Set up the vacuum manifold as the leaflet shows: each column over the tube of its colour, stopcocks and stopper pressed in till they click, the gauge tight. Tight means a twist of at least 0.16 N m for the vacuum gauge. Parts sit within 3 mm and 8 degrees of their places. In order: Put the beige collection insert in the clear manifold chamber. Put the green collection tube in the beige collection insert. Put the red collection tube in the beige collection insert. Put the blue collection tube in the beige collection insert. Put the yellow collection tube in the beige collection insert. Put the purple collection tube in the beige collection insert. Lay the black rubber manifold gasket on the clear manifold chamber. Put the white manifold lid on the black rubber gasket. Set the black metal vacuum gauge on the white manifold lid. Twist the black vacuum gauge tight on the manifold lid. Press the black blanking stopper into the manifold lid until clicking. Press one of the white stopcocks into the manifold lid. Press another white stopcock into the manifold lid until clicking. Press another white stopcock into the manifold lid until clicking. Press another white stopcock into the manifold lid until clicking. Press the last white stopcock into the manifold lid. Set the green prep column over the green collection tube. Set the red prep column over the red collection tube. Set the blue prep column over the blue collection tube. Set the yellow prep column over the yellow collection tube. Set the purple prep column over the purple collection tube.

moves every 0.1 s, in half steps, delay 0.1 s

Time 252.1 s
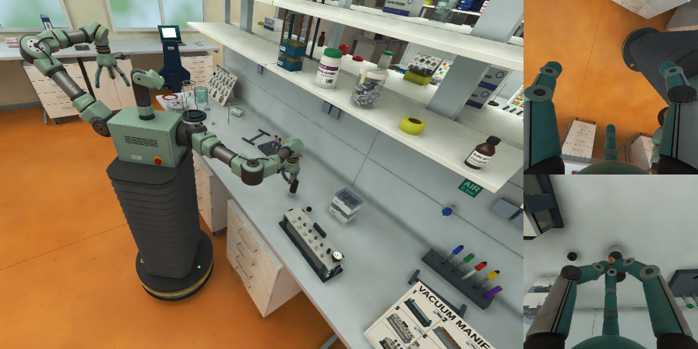C540 R559707480511599507497493600006t500490645i512506646m491506645e501652429 L307632574500600500600500491142t500582647i571459647m429459647e271583515

R523482344
R524482347497502501500e464478469
R524484351497504501500e469482476
R524488360e482486487
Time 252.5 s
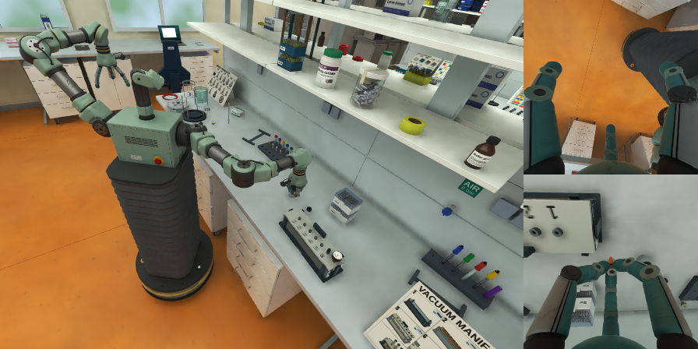C540 R564705453510599506499494600006t500490645i512506646m491506645e493648423 L307632574500600500600500491142t500582647i571459647m429459647e271583515

R522492377e492488494
R517504401499502502500
R510516438
R503522470t501516491i476486483m520490487
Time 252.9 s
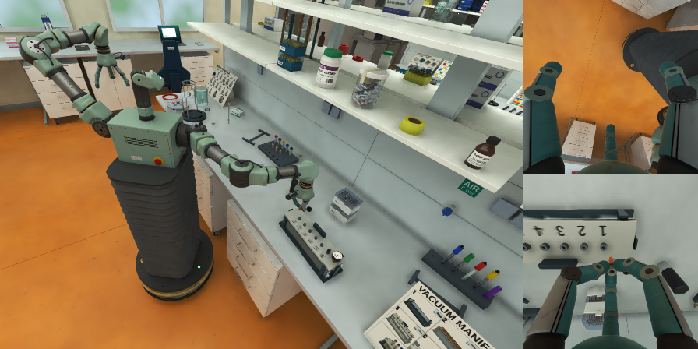C540 R567706435509599506500494600006t500490645i512506646m491506645e493647422 L307631574500600500600500492142t500582647i571459647m429459647e271583514

R501518494498500499500t501514492i477488484m518491489
R498508499t501514492
Rt501515492
hold
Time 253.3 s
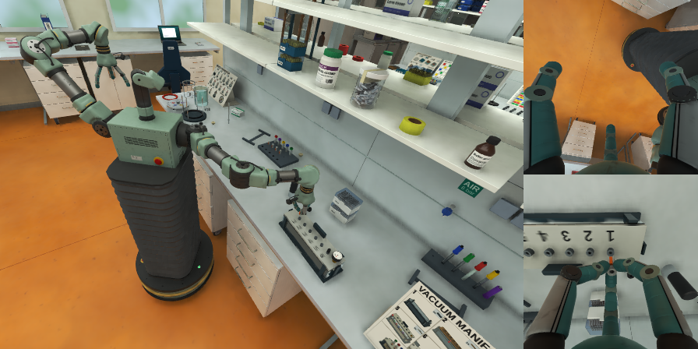C540 R568708434509599505500495600007t500490646i512506646m491506645e493649422 L307632574500600500600500491142t500582647i571459647m429459647e271583515

hold
R500498500502504501500t501515491
R501500498503508504500t501515491
R503502499502510505500t501515492
R504504497502510505500t501514492
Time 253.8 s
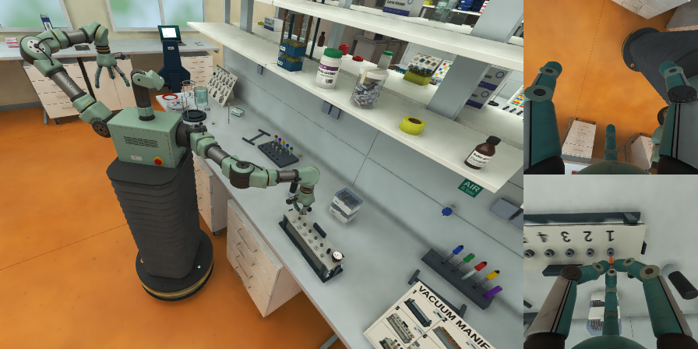C540 R568709434508600506503494600007t500490645i512506646m491506645e494649423 L307632574500600500600500491142t500582647i571459647m429459647e271583515

R503504499t501514492
R500506500502504501500t501515492
R497510501t501515492
R496514498t501515492
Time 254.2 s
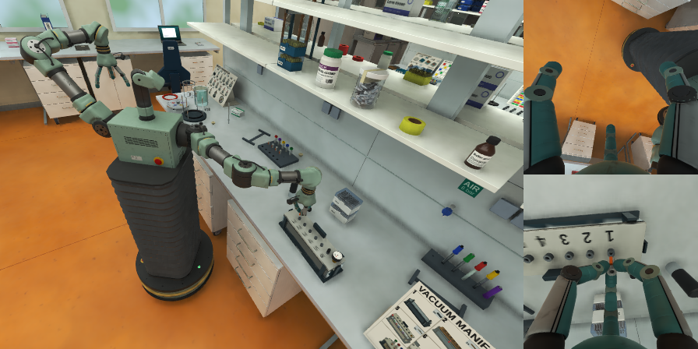C540 R569710434506600507507493600007t500490646i512506646m491506645e495650424 L307632574500600500600500491142t500582647i571459647m429459647e271583515

R496518498t501515491
R498520499t501515491i477487484
R498514499t501515492
R498508499t502514492
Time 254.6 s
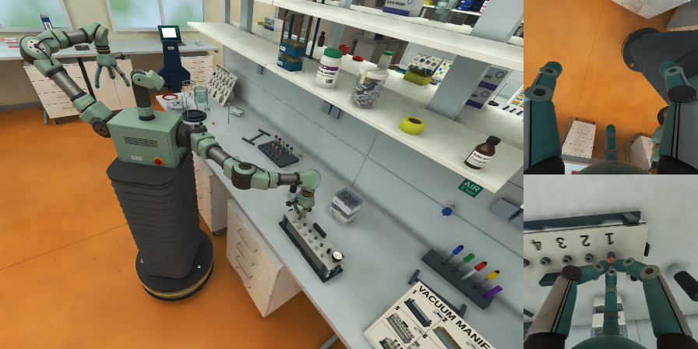C540 R569714434506600507507493599007t500490646i512506646m491506645e495652424 L307632574500600500600500491142t500582647i571459647m429459647e271583515

Rt502514491
Rt502515491
Rt502515491
Rt502514492i477487483
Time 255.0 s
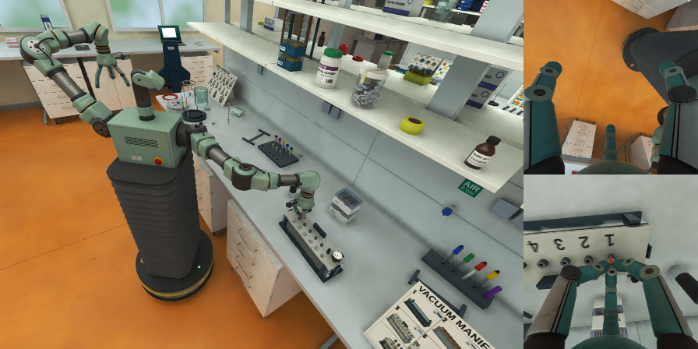C540 R569715434506600507507493599007t500490645i512506646m491506645e495652424 L307632574500600500600500491142t500582647i571459647m429459647e271583515

R498498499t502514492
Rt502514492
Rt502514492
R497498501t502514492m518491488
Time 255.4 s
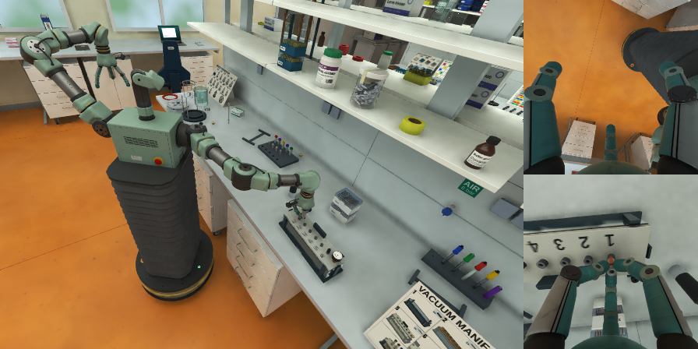C540 R569715434506600507507493599007t500490645i512506646m491506645e495653424 L307632574500600500600500491142t500582647i571459647m429459647e271583515

R497498501t502514492i476487483
Rt502514492
Rt502514492m518491489
Rt502514492
Rt502514492
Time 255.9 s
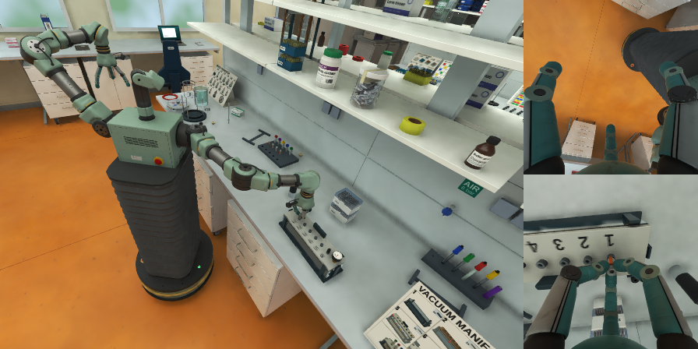C540 R569715434506600507507493599007t500490645i512506646m491506645e495653424 L307632574500600500600500491142t500582647i571459647m429459647e271583515

Rt502514492
R498500499t502514492
R498504499t502514492
R498508499t502514492
R498512499t502515491i475486481m519490487
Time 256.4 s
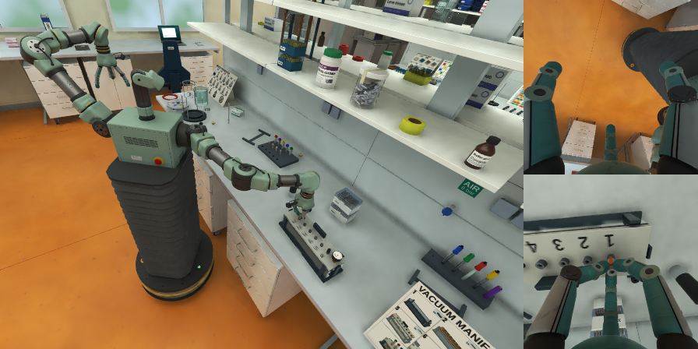C540 R569715434506600507507493599007t500490645i511506646m491506645e495653424 L307632574500600500600500491142t500582647i571459647m429459647e271583515

R498520499t502518490i472485478m522488485
R498526499t502520488i470484475m524487482
R500528500t502521487i469483474m525487481
Rt500522486i472484479m527485478
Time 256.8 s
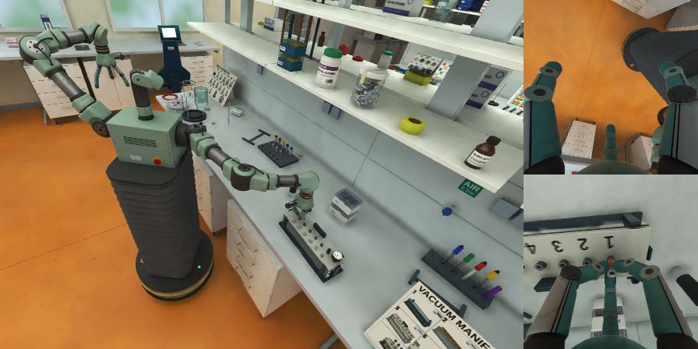C540 R568716434507600507507493600006t500490645i510506644m490505645e495654424 L306632574500600500600500491142t500582647i571459647m429459647e271583515

R502514501t500521486i473484479
R502500501e501502498
R502492501t500511494i485491491m515492491
R500490500t500500501i499500500m500500501
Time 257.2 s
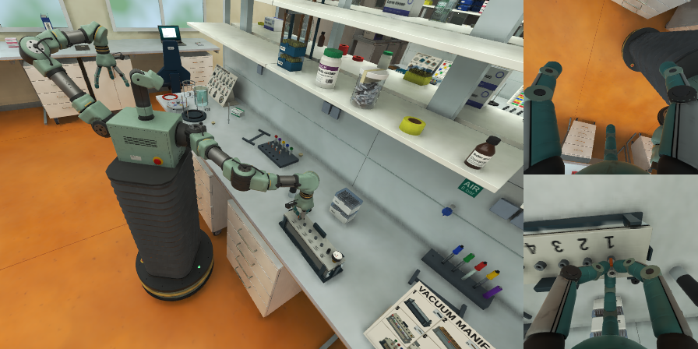C540 R568716434506600506507493600006t500490645i511506645m490505645e495654424 L307632574500600500600500491142t500582647i571459647m429459647e271583515

Rt500499500i500501500m499501500
Rt500498499i501501499m498501499
Rt500498499m498501499
R498494499
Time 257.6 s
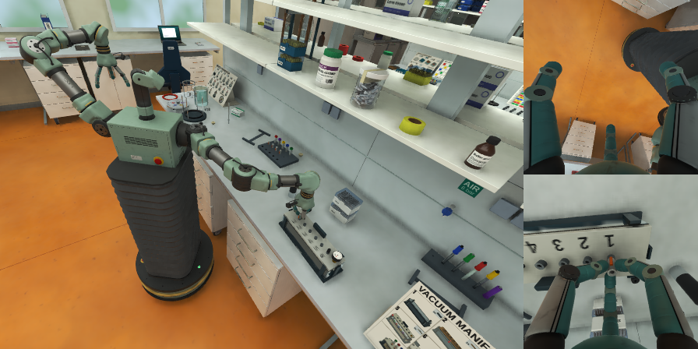C540 R569716434506600507507493600012t500487645i513508645m487506645e495653424 L307632574500600500600500491142t500582647i571459647m429459647e271583515

hold
R498496499
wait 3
R498494499
R498482499
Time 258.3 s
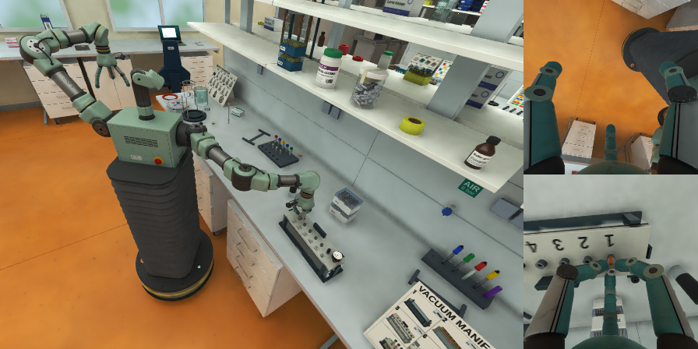C540 R569715434506600507507493599013t500487645i513508645m487506645e495653424 L307632574500600500600500491142t500582647i571459647m429459647e271583515

R498466499
R497450501
R496442507t500499500
R495450529t500497501i501500501m499501501
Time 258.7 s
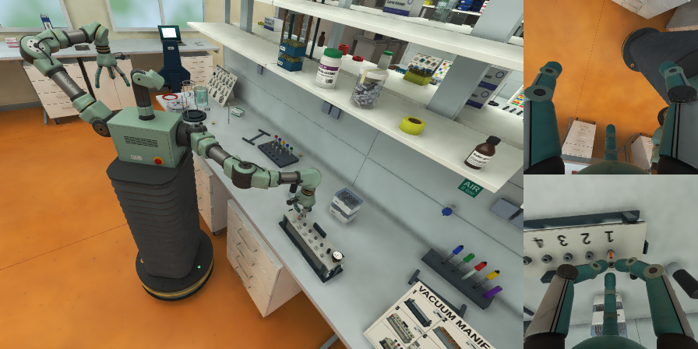C540 R569708434506600507507493600013t500486645i513508644m487506645e495649424 L307632574500600500600500491142t500582647i571459647m429459647e271583515

R493468559501498498500t500496501i502501502m498502501e501488503
R491486591t500497501e505504504
R490496615501496498500t500498501m498502501e513512511
R489500631501496498500e523512520
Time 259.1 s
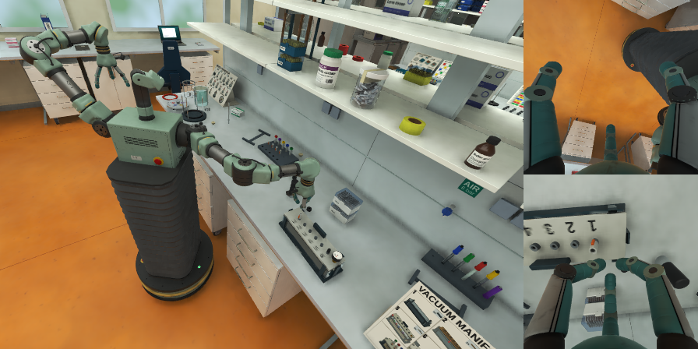C540 R568705448507600507506493600019t500482646i515509646m485508646e496647425 L307631574500600500600500492142t500582647i571459647m429459647e271583515

R488506641501496498500t500499500i501501500e531516528
R486508647502496496500t500499500m499501500e535520533
R487508649502496496500e543520544
R486508651502496496500e548518552
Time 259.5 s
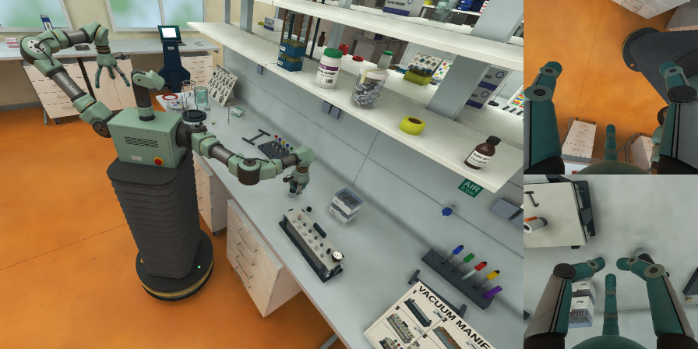C540 R566706473509599507503492600021t500481646i516510646m484509646e502650431 L307631574500600500600500492142t500582647i571459647m429459647e271582515

R486512651501496498500e553520564
R486510651502496496500
R486508651502496496500
R486510651502496496500
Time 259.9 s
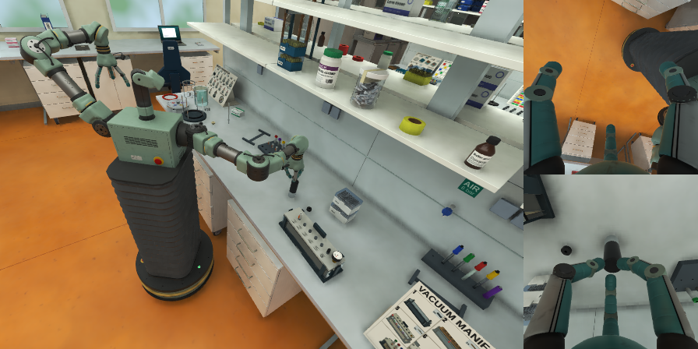C540 R564709500510599508501492600022t500481646i516510646m484510646e512653443 L307632574500600500600500491142t500582647i571459647m429459647e271583515

R486510651502496496500
R486510651502496496500e551512605
R486508651502494496500e546510610
R487508649e541508616
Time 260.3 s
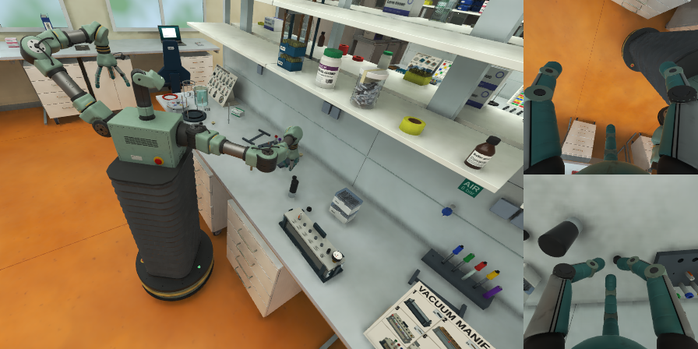C540 R562711528512599508498492600022t500481646i516510646m484510646e521655461 L307632574500600500600500491142t500582647i571459647m429459647e271583514

R486508651502496496500t500499500i501500500m499500500e535500624
R487510649502496496500e527498631
R486510651502496496500
R485508649502496496500
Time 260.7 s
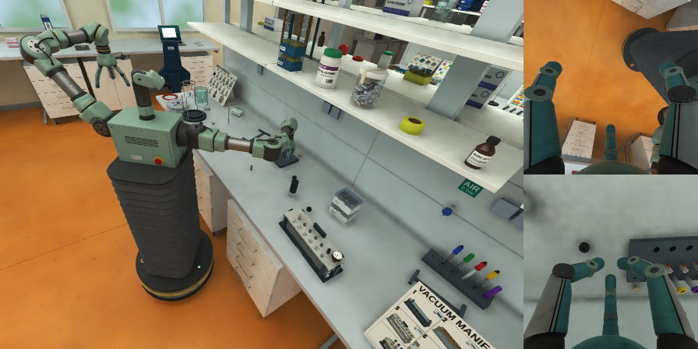C540 R560713555513599509495491600023t500480646i517510646m483510646e526654484 L307632574500600500600500491142t500582647i571459647m429459647e271583514

R486510647502496496500
R487512641502496496500
R488514632502496496500e483502634
R488518624502496496500e476502631
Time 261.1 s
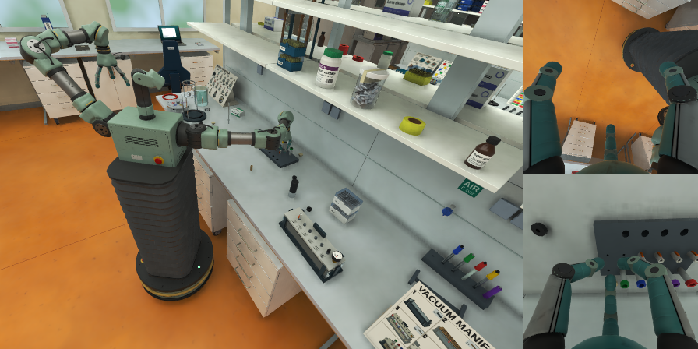C540 R558716580514599510493491599023t500480646i517510646m483510647e525655508 L307632574500600500600500491142t500582647i571459647m429459647e271583514

R488520610502496496500
R492524581
R493522550
R496514522
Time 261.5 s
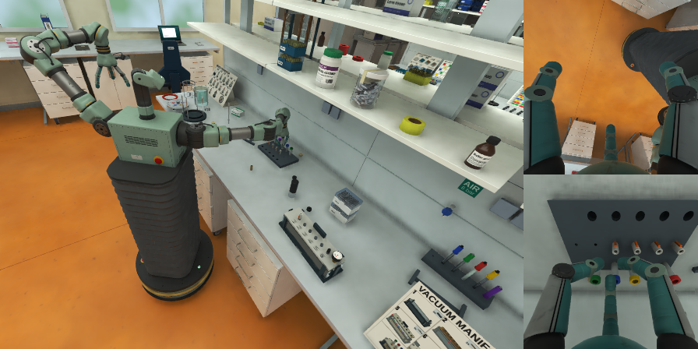C540 R557721597515598510491491599023t500480646i517510646m483510647e520657525 L307632574500600500600500491142t500582647i571459647m429459647e271583514

hold
hold
hold
hold
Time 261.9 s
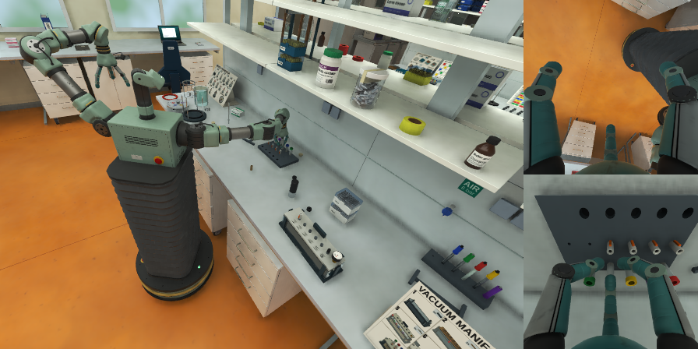C540 R557722598515598511491490599023t500480646i517510646m483510647e520657527 L307631574500600500600500491142t500582647i571459647m429459647e271583514

hold
hold
R497496496
hold
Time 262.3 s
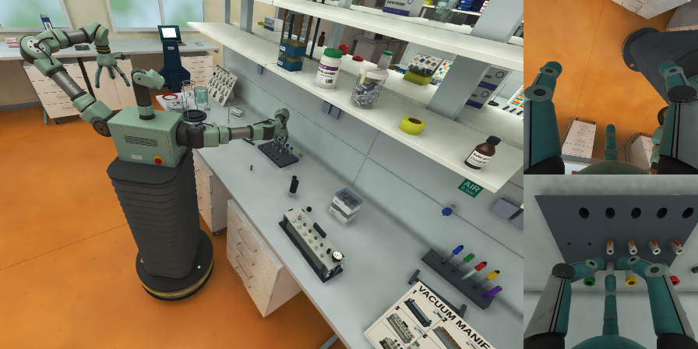C540 R557722598515598511491490599023t500480646i517510646m483510647e520657527 L307632574500600500600500491142t500582647i571459647m429459647e271583514

hold
hold
hold
R496512498
R496530498501500498500
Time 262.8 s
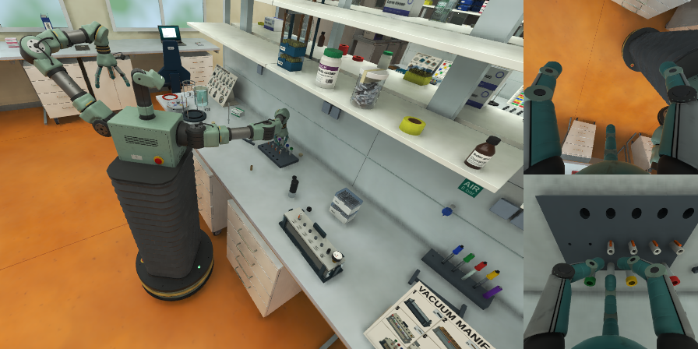C540 R557722598515598511491490599023t500480646i517510646m483510647e520657526 L307632574500600500600500491142t500582647i571459647m429459647e271583514

R496542498
R496542498i499500500m501500500
R498538499t500504499i495497498m505497498
R498536499t500499500i499500500m501500500
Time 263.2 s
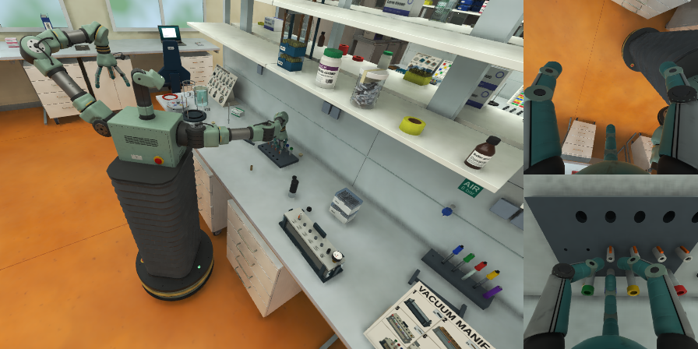C540 R556729598516598511491490599023t500480646i517510646m483509646e519661527 L307632574500600500600500491142t500582647i571459647m429459647e271583514

R498528499t500503499i496498498m504498498
R496518498t500499501i501501501m499501501
R496508498
hold
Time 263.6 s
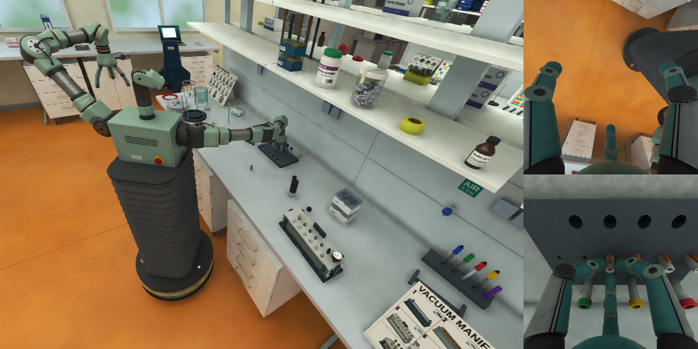C540 R557734598516598511491490599018t500482646i514509646m486508646e519663528 L307632574500600500600500491142t500582647i571459647m429459647e271583514

hold
R497496496t500505500i497498500m503498500
Rt500506500i496497500m504498500
Rt500506500m504497500
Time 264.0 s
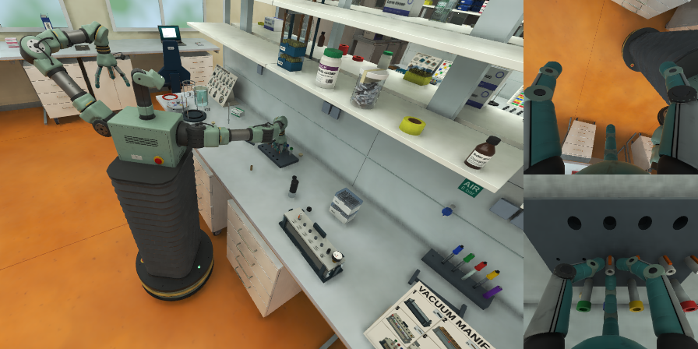C540 R557735598516598511491490599017t500484647i514508647m486508647e519663528 L307632574500600500600500491142t500582647i571459647m429459647e271583514

Rt500505500i496497500m504497500
Rt500503498i496498498m504498498
Rt500506496i492496495m508495495
Rt500507495i491495494m509495494
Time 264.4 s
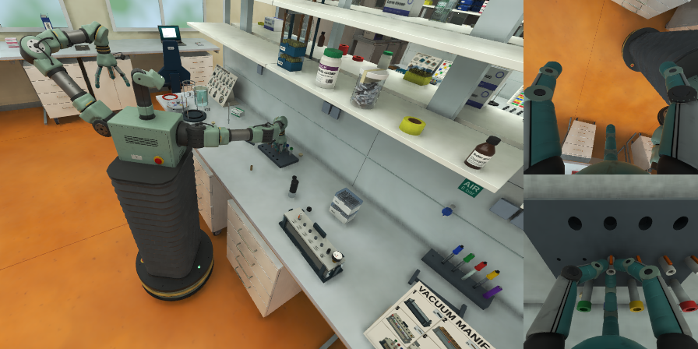C540 R557735598516598511491490599010t500487647i511507647m488507647e519663528 L307632574500600500600500491142t500582647i571459647m429459647e271583514

hold
Rt500507497i493496496m507496496
hold
Ri493495496
